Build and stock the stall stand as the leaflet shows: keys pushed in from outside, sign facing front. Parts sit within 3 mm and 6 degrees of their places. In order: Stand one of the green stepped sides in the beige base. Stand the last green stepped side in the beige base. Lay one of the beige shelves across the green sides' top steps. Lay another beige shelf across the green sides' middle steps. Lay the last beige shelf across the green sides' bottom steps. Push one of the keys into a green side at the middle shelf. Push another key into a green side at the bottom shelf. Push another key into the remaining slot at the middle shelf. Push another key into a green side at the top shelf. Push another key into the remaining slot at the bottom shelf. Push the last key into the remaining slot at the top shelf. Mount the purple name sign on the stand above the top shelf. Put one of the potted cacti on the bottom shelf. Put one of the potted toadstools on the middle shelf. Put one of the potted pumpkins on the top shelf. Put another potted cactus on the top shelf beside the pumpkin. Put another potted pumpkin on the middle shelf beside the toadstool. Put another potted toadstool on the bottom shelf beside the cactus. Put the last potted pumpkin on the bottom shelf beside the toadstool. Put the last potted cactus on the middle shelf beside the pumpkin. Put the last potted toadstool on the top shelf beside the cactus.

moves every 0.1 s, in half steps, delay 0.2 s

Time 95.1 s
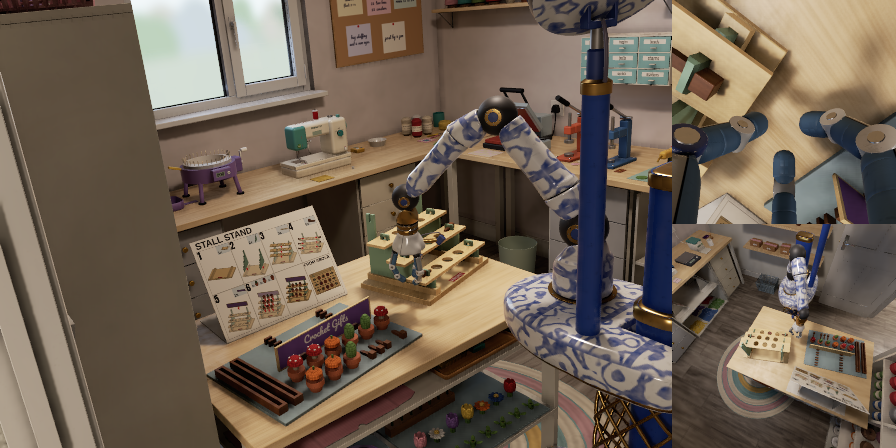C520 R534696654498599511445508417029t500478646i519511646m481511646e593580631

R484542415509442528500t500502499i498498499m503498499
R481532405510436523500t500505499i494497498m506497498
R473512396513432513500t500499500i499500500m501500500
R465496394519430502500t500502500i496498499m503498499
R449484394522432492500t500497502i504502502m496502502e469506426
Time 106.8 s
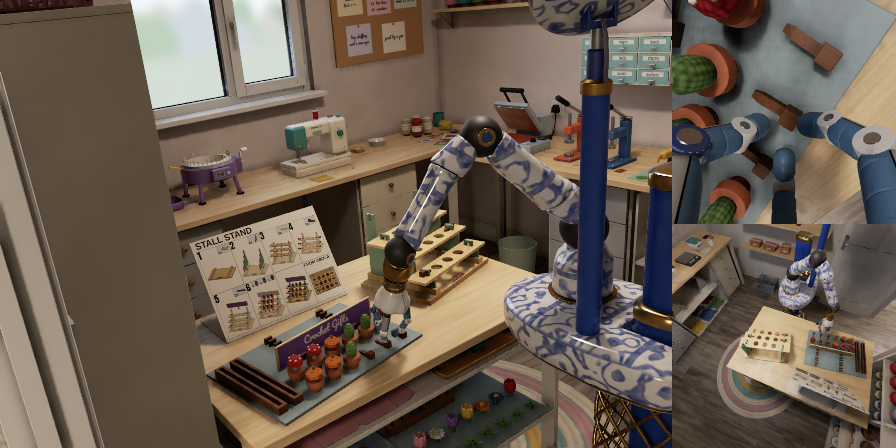C520 R512707601482596521562527426025t500479646i518510647m483510647e577585605

R502500504
hold
R500500503
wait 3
R501516508500496500500
R502530510500492500500
R502534510
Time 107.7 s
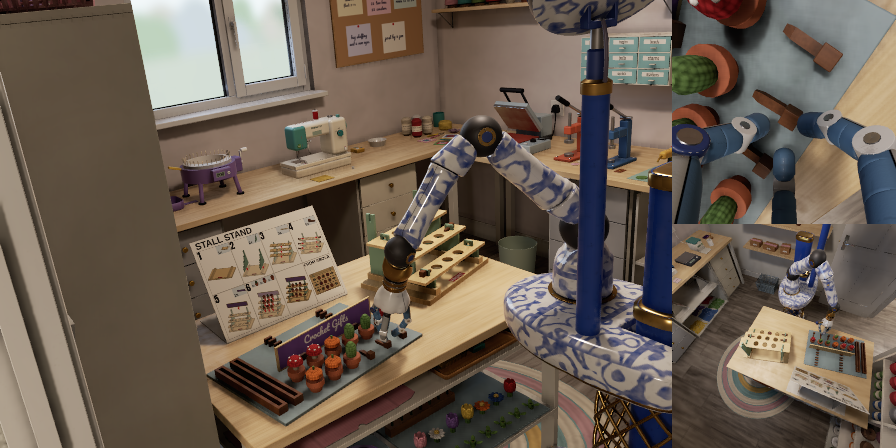C520 R511706601482596521562527426025t500479646i518510647m483510647e577585605

R501528506500496500500t500502501i497499500m502498500
R502518504t500504501i495498500m504497500
R502510504t500504500i495497500
R500504503t500506500i496497500m504498500
Rt500503499i496498498m504498498
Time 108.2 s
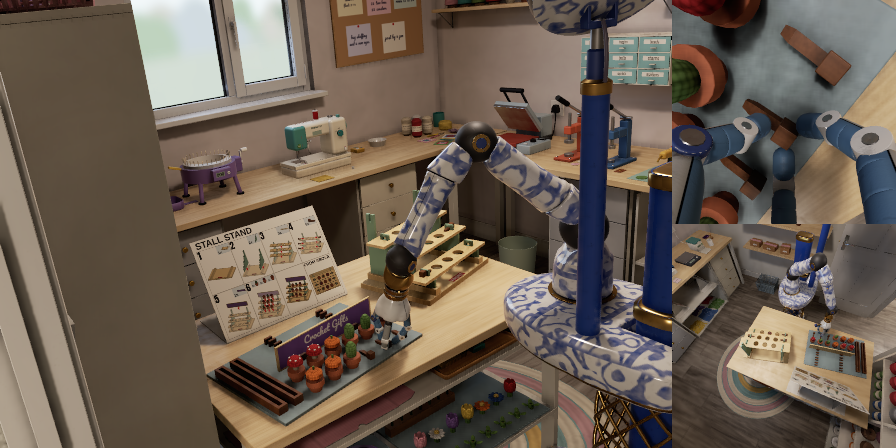C520 R512713602482596520565527429021t500481647i516509647m484509647e574588605

Rt500505497i492496495m508496495
Rt500506496i489495493m510495494
R502498504t500506496
R502474507499504502500m510496495
R504446514500512500500
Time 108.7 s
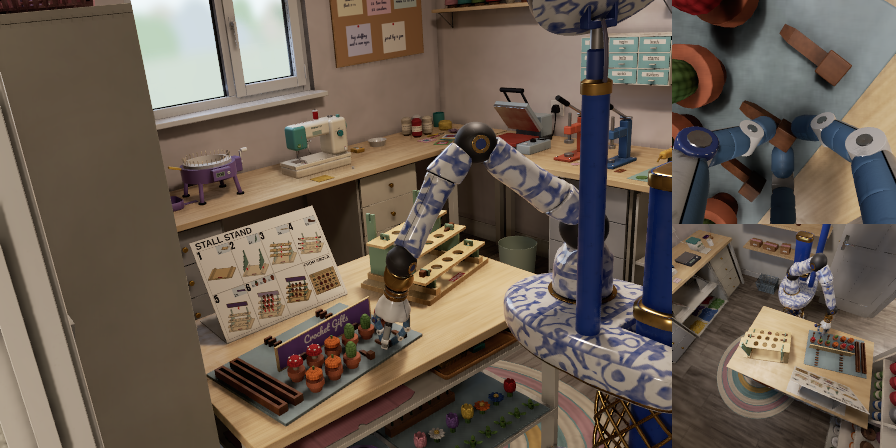C520 R512713602482596520565528429015t500485646i514507646m486507646e574589605

R505426538498532499500e526474500
R501418562497550497500t500505498e523480506
R492426586495556496500
R488438601495558496500
R486450610495558496500
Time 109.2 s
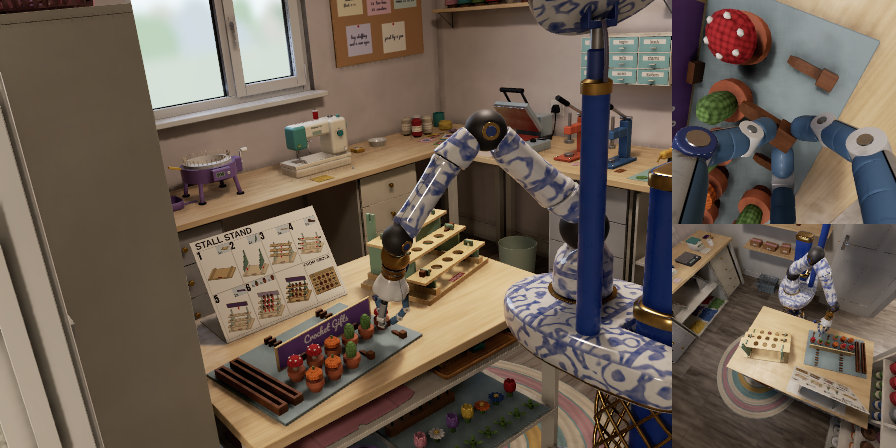C520 R512701607485596523553527419014t500485645i513507646m486507646e581582608

R488456614496556499500
R489460615496554499500
R492462615497552497500
R495460614498552499500
R497460616498552499500
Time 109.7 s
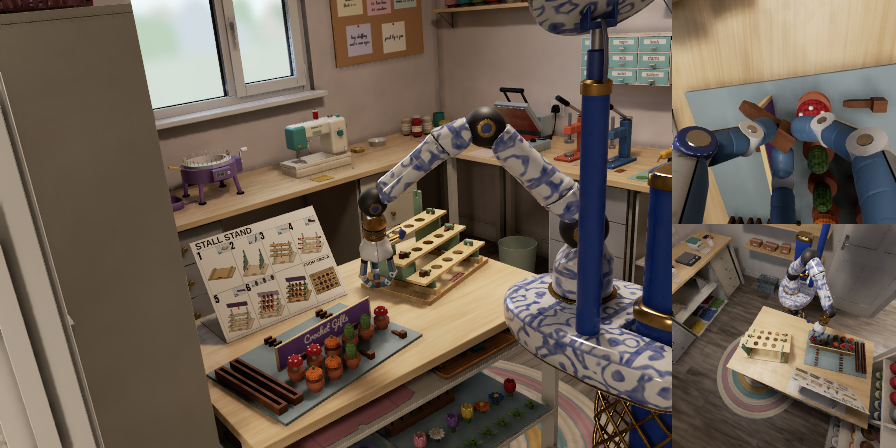C520 R509684636500597522501522403014t500485645i513507646m486507646e582583618

R499460615499552502500
R502462615499550502500
R506464613502550501500
R509474607502548501500
R512500584502534501500i490497496m511497495
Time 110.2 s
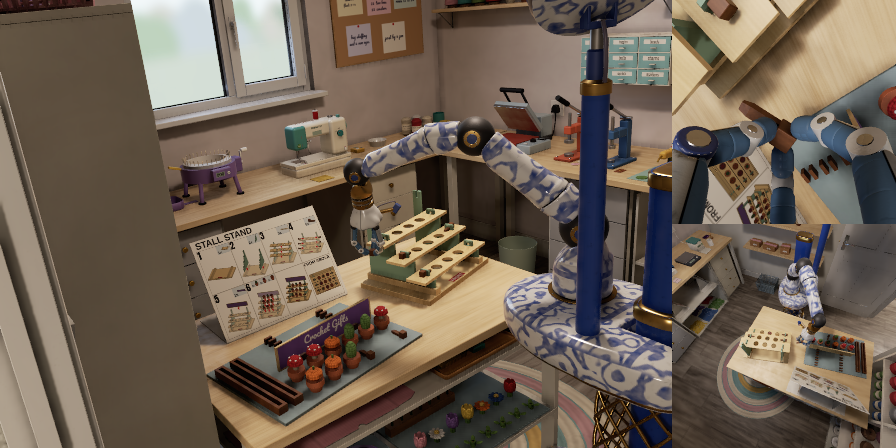C520 R509673666510598518456520413014t500485645i513507646m486507646e578592629

R515524558500516500500
R509524530
R501512511502500501500
hold
hold
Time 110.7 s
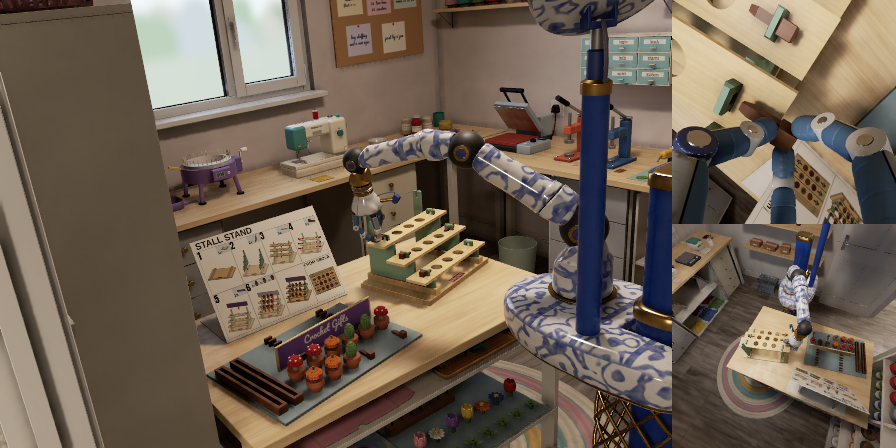C520 R512672684514598515435520427014t500486645i514507646m486507646e575601638

hold
hold
hold
R500506503
hold
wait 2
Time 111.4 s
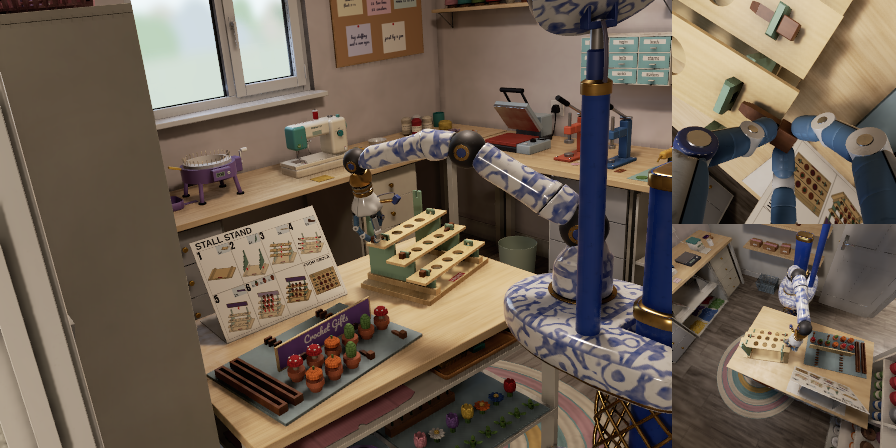C520 R512672684513598516435520427014t500486645i514508646m486507646e575601638

R499506507495500503500
R500510513491500508500
R503512515
R507510513497500503500
R508508512t500504498i489497494
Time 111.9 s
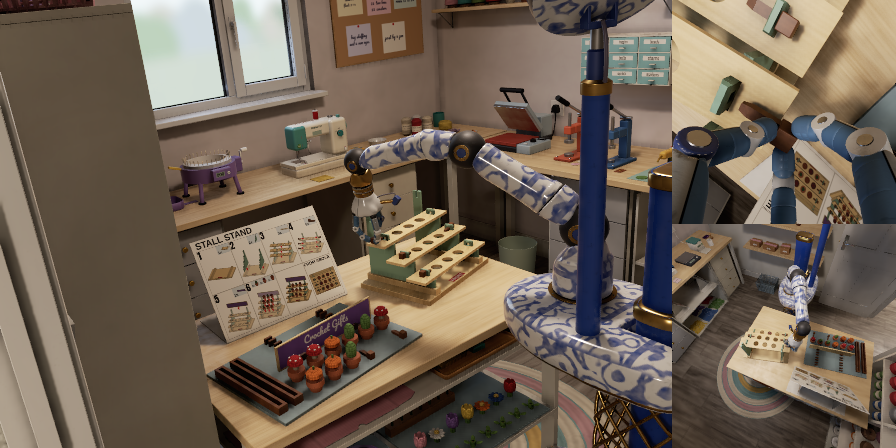C520 R511673684512598513435518426014t500486645i514508646m486507646e576601640

R510506513500500500500
R510506516501500498500
R510504516503500497500t500503499i492497497m509497496
R508504512t500501500i497499499m503499499
Rt500499500i501500500m499500500
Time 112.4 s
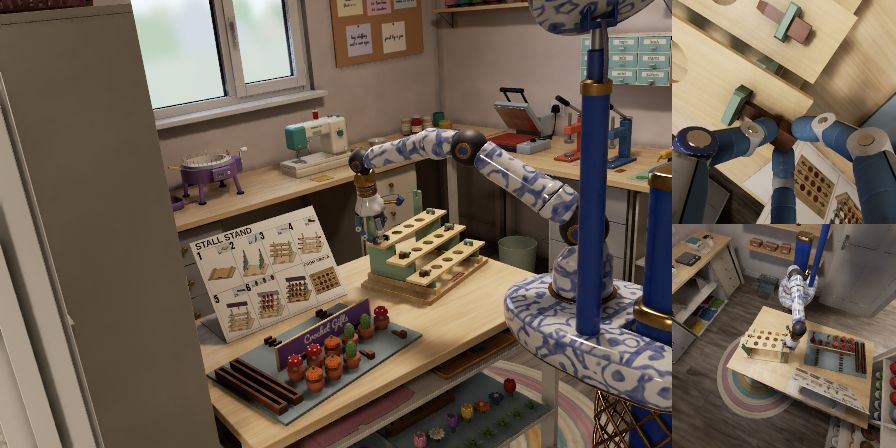C520 R514675688510599512435516426014t500486645i513508645m486507646e577601641

Rt500499500i501501500m499501500
Rt500498500m499501500
Rt500499500
Rt500498500i501501500m499501500
R499502502t500497500i502502500m498501500
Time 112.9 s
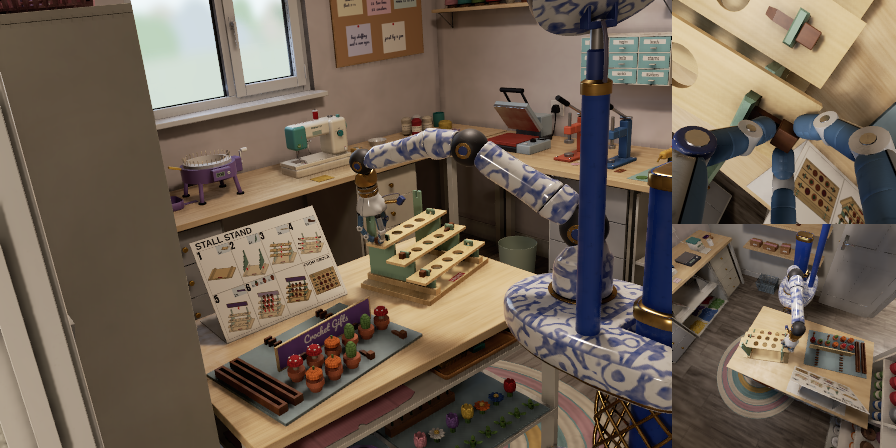C520 R515675689511599513435517426018t500484645i515508646m485508646e577601641

R497500500
R497490500t500498500i502501500m498501500
R497482500t500498501i502501500m498502500
R488480490495502503500t500497501
R473486476492502507500i502501500
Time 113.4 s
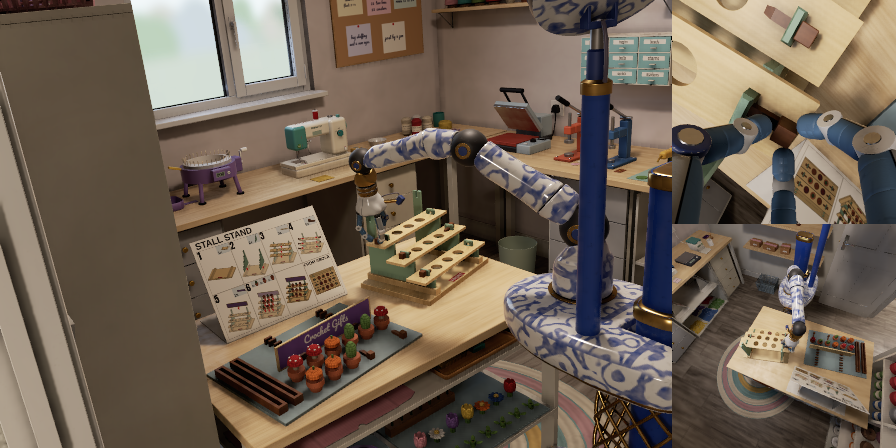C520 R514674688511599513435517426024t500481646i517510646m483510646e577600641

R467498468493500505500
R468510469m499500500
R479520481
R492526494
R500520503
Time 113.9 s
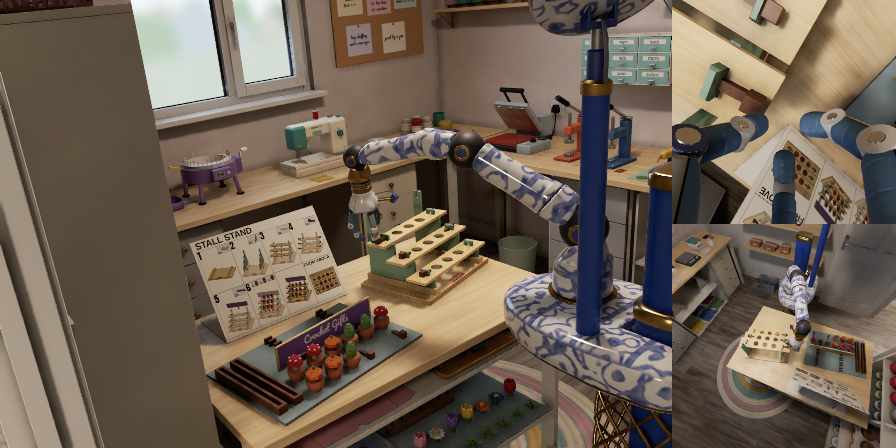C520 R508671682508599509434512426028t500478646i519511646m481511646e575602640

hold
hold
hold
hold
R505504507
R508504509
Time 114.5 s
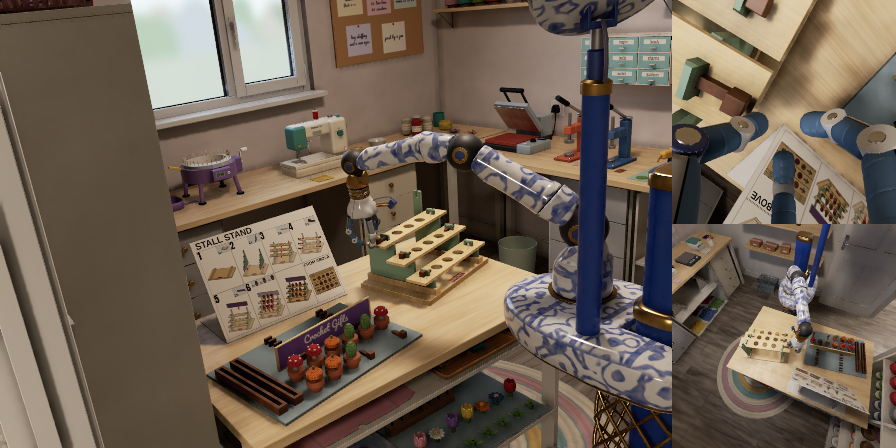C520 R507674681508599509434512426029t500478646i520511646m480511646e574603639

R508504512
R508504512
R510504516
R512502517
R513502518
